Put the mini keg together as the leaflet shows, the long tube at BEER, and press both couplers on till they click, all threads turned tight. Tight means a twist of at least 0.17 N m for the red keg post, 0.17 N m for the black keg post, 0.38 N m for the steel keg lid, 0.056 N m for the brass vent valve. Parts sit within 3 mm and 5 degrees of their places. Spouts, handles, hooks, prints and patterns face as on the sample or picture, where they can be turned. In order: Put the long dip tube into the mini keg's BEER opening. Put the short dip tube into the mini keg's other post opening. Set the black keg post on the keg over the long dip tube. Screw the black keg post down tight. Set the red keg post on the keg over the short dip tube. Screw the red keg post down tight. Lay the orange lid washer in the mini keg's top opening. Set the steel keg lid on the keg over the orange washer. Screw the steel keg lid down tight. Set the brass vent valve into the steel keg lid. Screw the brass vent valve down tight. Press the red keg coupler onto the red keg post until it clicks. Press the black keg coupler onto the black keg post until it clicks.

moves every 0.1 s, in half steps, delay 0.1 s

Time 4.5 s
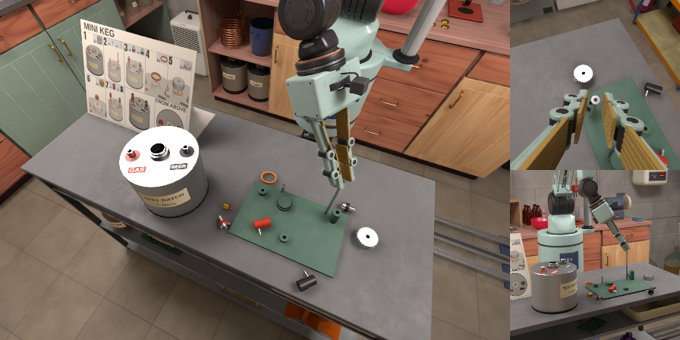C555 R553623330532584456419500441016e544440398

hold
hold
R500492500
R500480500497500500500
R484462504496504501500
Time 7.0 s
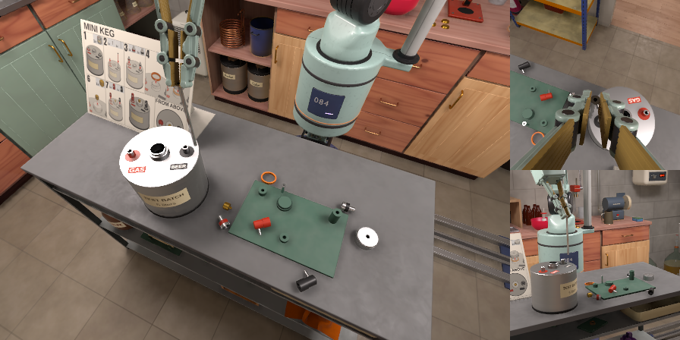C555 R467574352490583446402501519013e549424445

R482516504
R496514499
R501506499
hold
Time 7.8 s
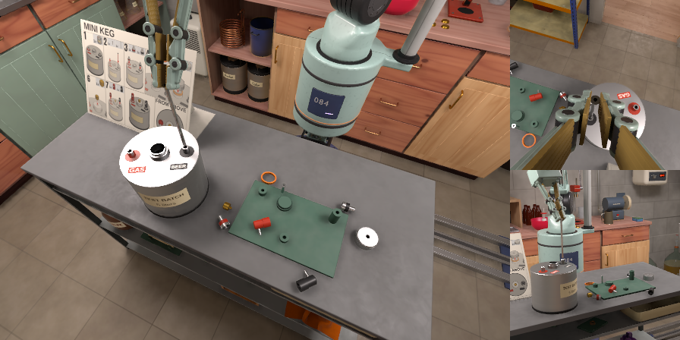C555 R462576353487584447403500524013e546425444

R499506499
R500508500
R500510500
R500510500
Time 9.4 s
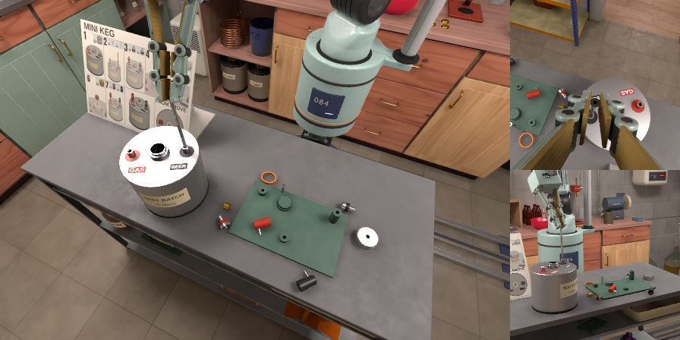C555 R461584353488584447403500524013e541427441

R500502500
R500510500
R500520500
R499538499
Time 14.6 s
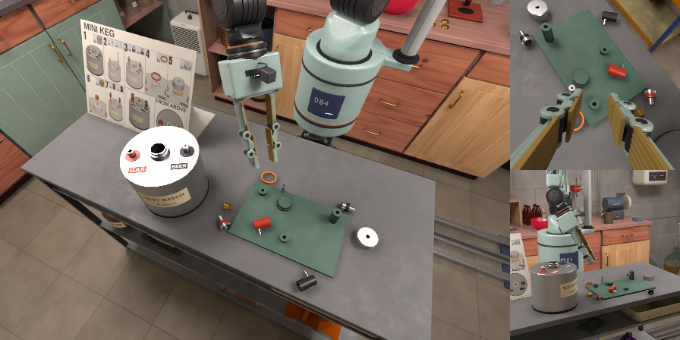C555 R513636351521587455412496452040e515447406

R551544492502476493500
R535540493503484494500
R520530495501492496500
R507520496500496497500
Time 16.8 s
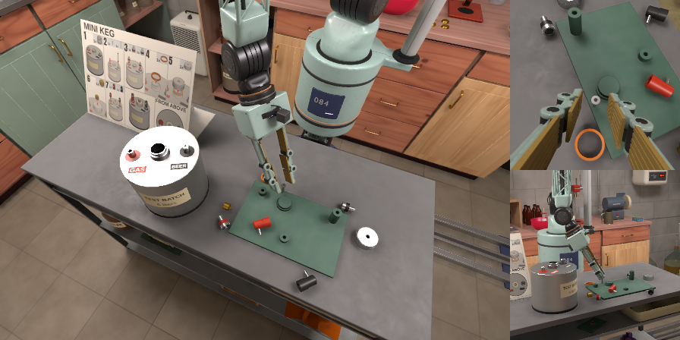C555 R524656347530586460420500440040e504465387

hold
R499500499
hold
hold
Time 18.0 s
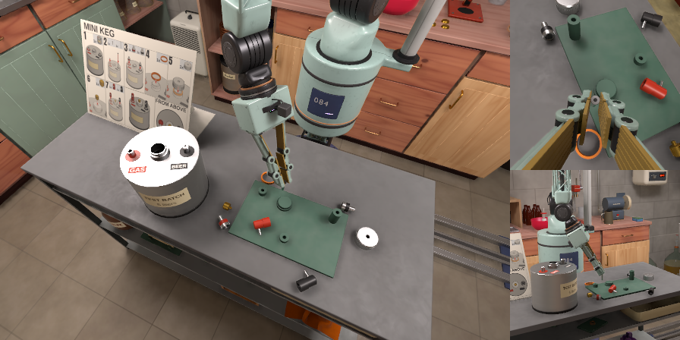C555 R523647347528586458419497442013e510457393

R480406500494510506500
R463408499494514503500
R448412501494518503500
R431424500493522501500
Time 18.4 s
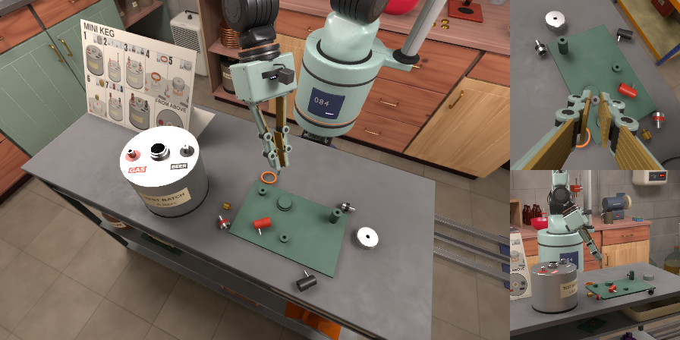C555 R516627347520585452413492451013e523441411

R421434502496524501500
R411444500497524500500
R408452500499526499500
R401458501500528500500
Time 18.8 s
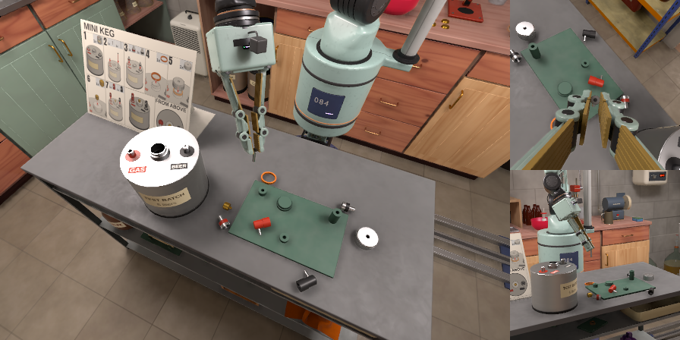C555 R500615348513584447407492465013e526437421

R401464501500528500500
R401468501500528500500
R398468501500528500500
R398468501500526500500
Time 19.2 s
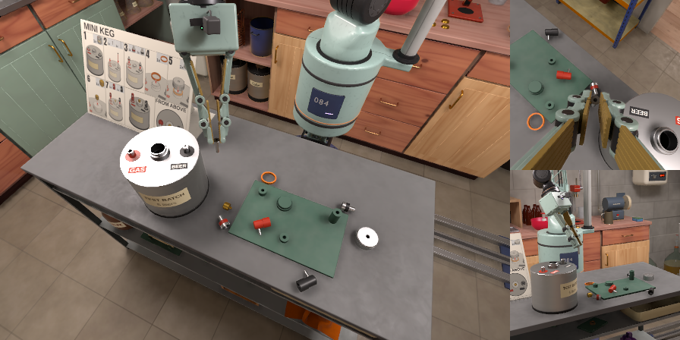C555 R476607348503584446401495486013e525435428

R398468501501526501500
R398470501501526501500
R398470501499526501500
R397478500499524501500
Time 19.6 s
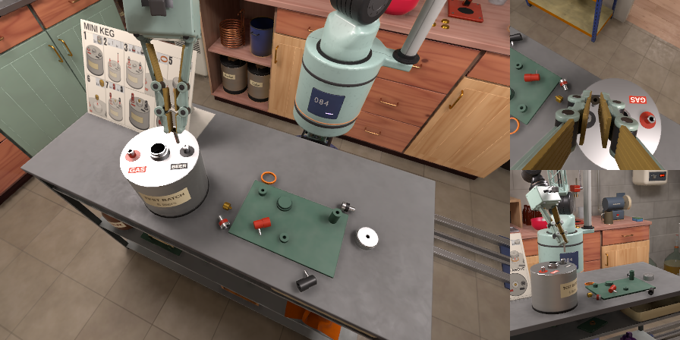C555 R454600349495585447400497504013e521436431

R397486500500524503500
R401500498500522503500
R411518500500518500500
R434536500501514499500
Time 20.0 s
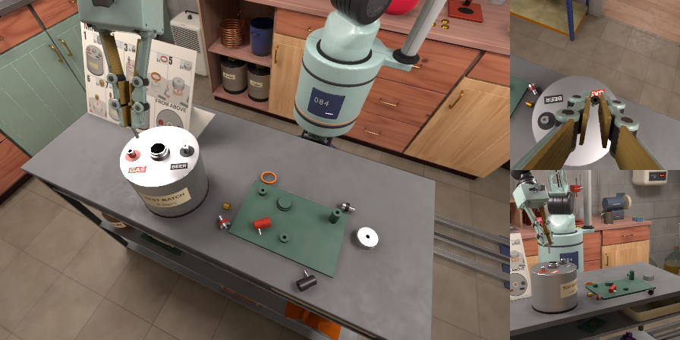C555 R433600350489585449402499519013e513440430

R463546499503510497500
R486542500503506497500
R496532499
R500518500501502499500
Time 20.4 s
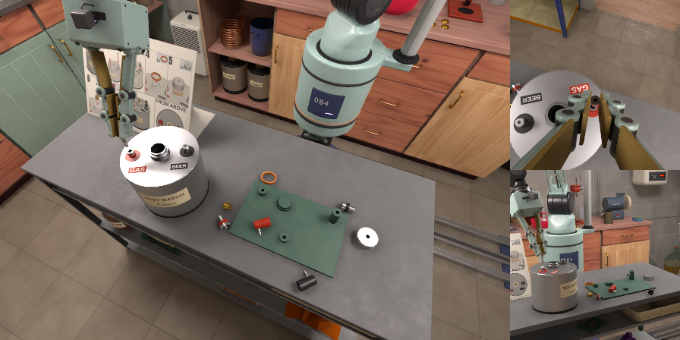C555 R428608349489586451403501523013e505445427

hold
hold
hold
R501502499
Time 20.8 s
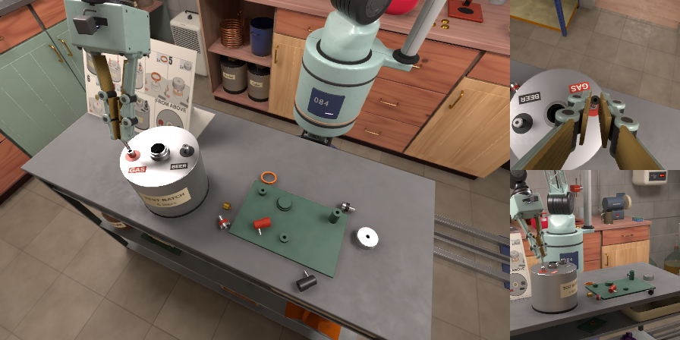C555 R428609350489586451403501524013e505445426

hold
R500504497
R500508500
R500512500
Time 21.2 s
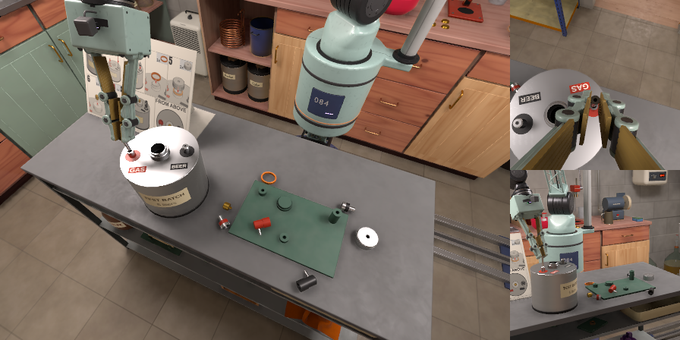C555 R428609349489587451403501524013e505445426

R500512500
R500510500
R500512500
R500512500
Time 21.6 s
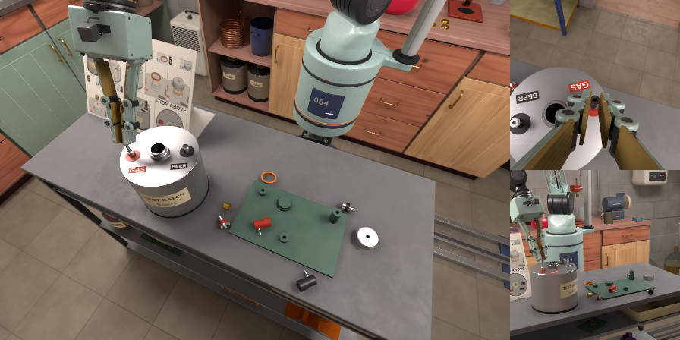C555 R428612349489586451403501524013e503446425

R500512500
R500510500
R500510500
R500512500
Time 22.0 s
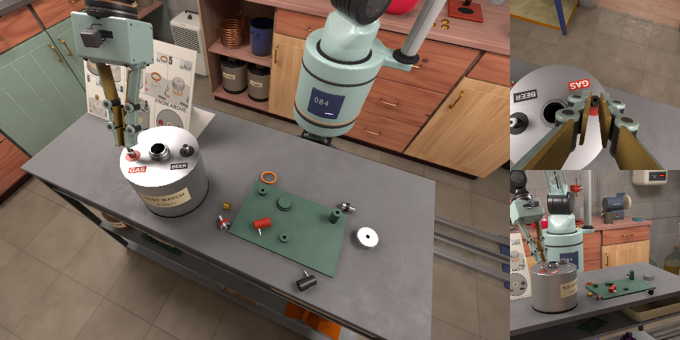C555 R428614349489586451403501524013e502448424

R501512501
R501512501
R500510500
R500512500
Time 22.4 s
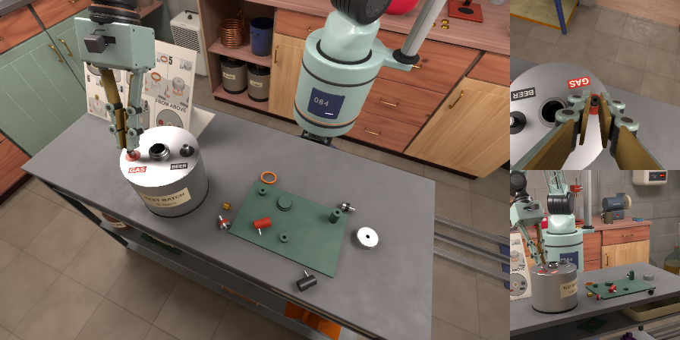C555 R428617349489586451403501524013e500449424

hold
R500504500
hold
hold
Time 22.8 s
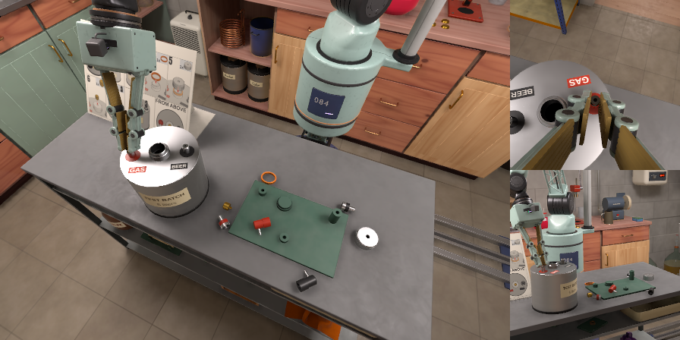C555 R428618349489586451403501524013e499450423

R500500500500500500514
hold
hold
hold
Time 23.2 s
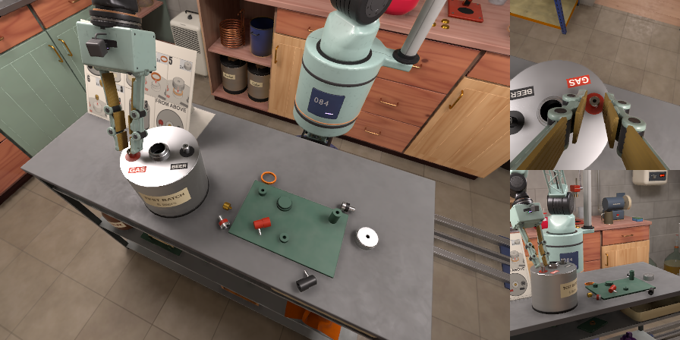C555 R428618349489586451403501524027e499450423

hold
hold
R501488501
R504472507501500501500
R511446514500500506500
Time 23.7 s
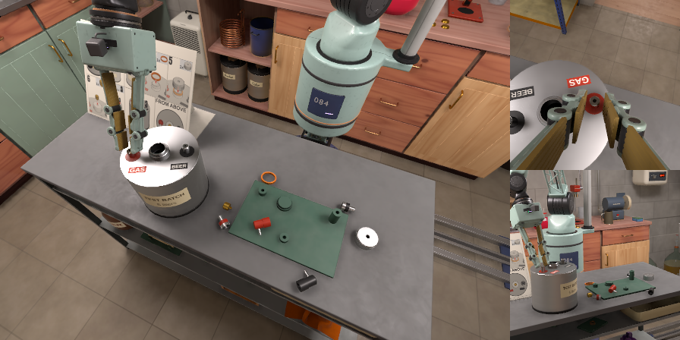C555 R428618349489586451403501524027e500449424

R524434516500500511500
R555444508503498514500
R585468498507494513500
R601494489513490513500
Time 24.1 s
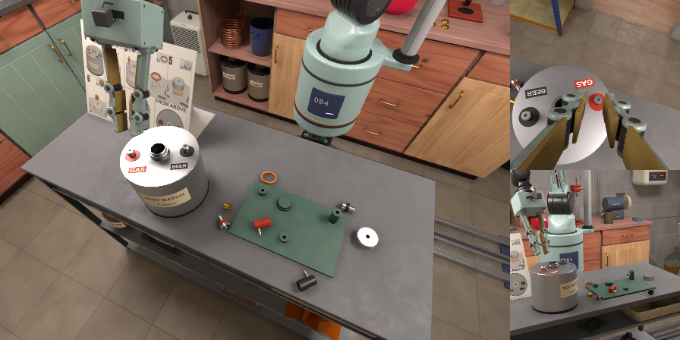C555 R437605352482586452403493523027e517438429

R603510486514488512500
R601524480517486512500
R599530482520484512500
R599530482521484513500
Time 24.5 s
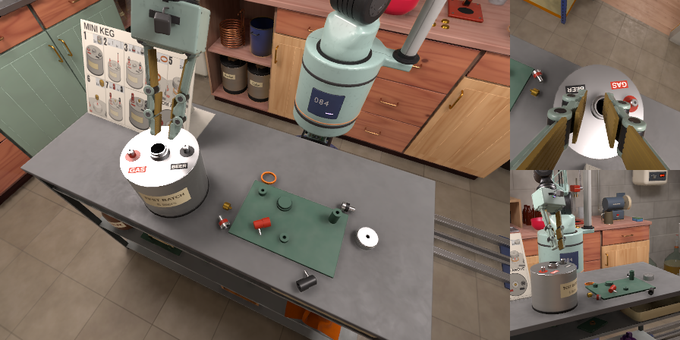C555 R459607349477588459403480513027e532434424

R595532483521482513500
R574530487517484512500
R551524492513488507500
R541520496511490503500
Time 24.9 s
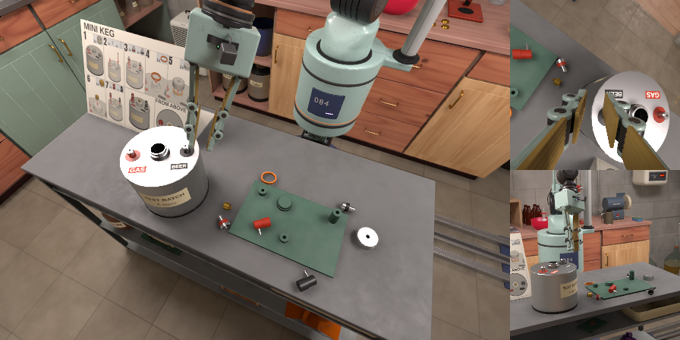C555 R475611345471590468405469500027e540433417

R540518498511490503500
R543518495513490504500
R561524491518486507500
R577528487524480513500
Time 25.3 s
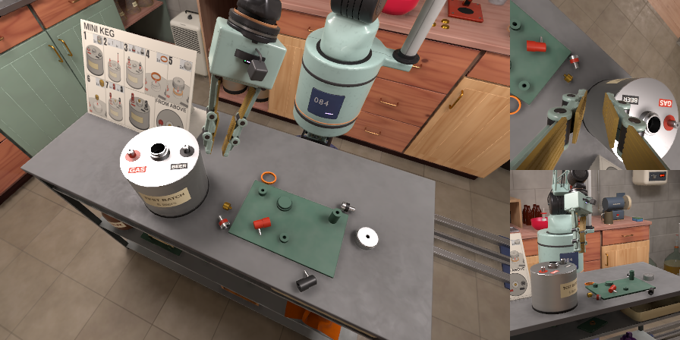C555 R484614344469591474407465490027e544434413

R581528486525478515500
R577524487527480513500
R574524487527480513500
R574526487527480513500
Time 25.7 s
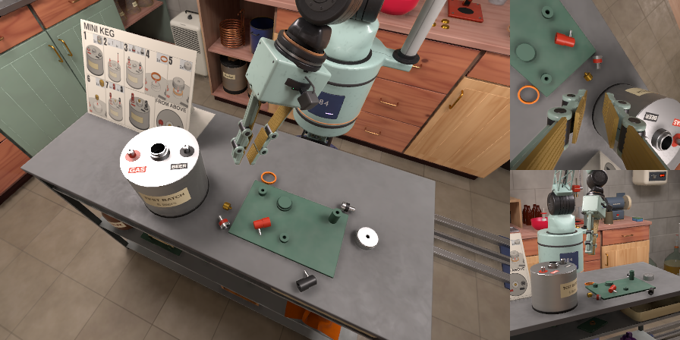C555 R503620341460591487415458467027e557437397

R571524487525480512500
R571524487527480510500
R572522486528480512500
R572524486528482512500
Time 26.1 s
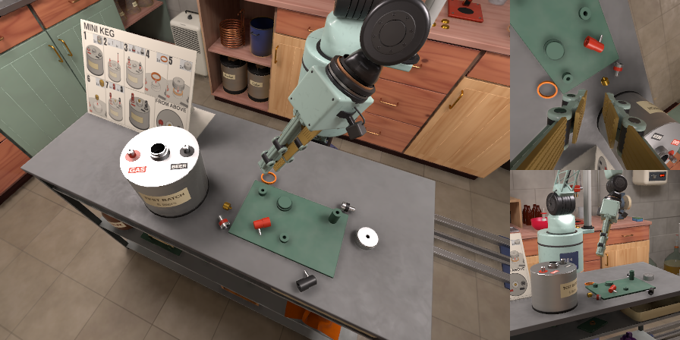C555 R517624338453588497425458449027e566441387

R574524487528482512500
R574524484528482512500
R577524484528484512500
R579524484528484512500
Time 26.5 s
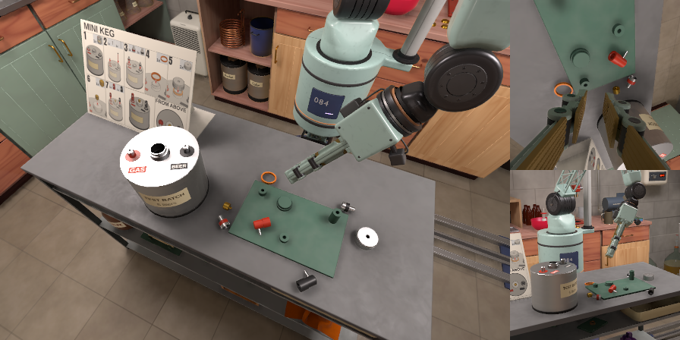C555 R535630335443581509439465429027e586453368

R585526484531486512500
R589528483531486512500
R591532482530488510500
R595532483528488509500
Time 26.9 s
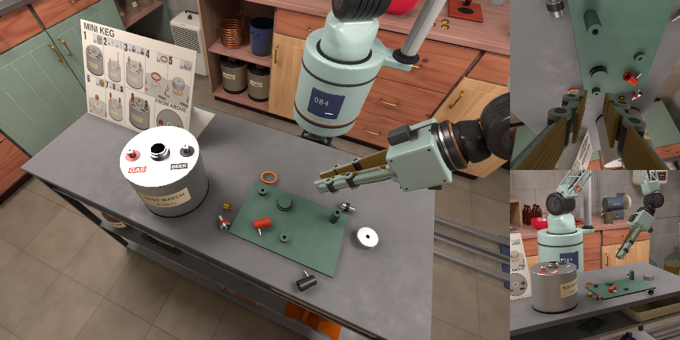C555 R554636331433572520451478416027e606466355

R596534482527490507500
R592536483524492507500
R582538484520492506500
R571540487517494503500
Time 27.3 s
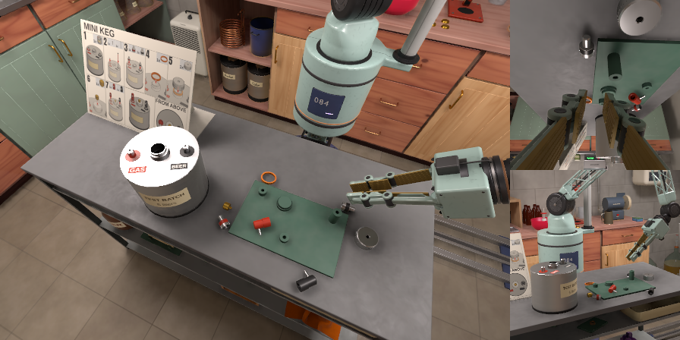C555 R575643328427562528459492409027e625482346

R551540492513498502500
R528538495510500502500
R509528497506500500500
R499518499501500499500
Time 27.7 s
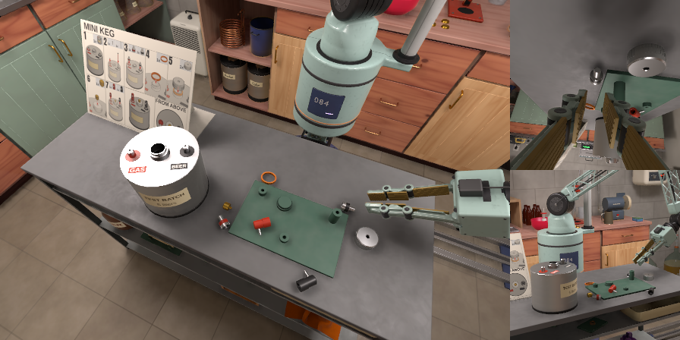C555 R585650326424557532461499408027e633492341

hold
hold
hold
R500500500
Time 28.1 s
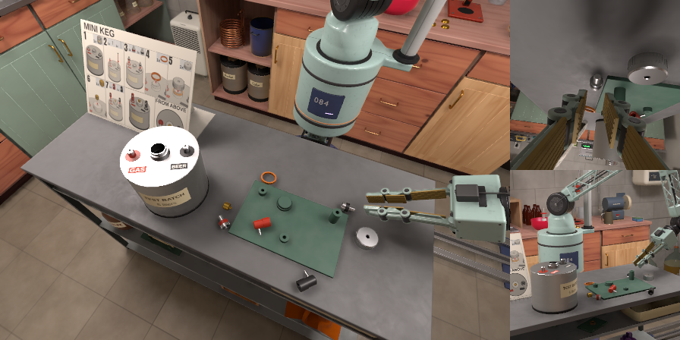C555 R585652326425557532461500408027e633494340

R499504501
R496508501
R491518503
R486532505501498501500
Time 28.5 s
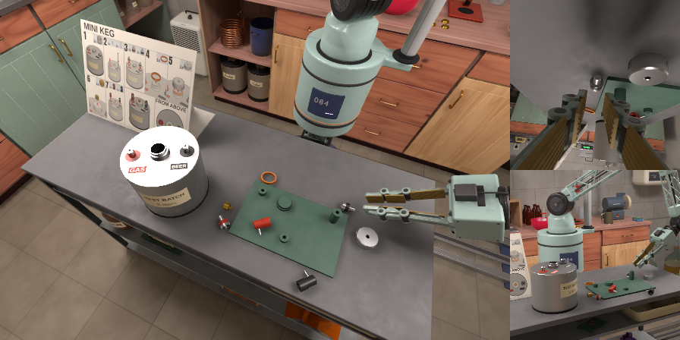C555 R584653326425558532461500408027e633494339

R481540510
R481540510
R484532507
R490522504
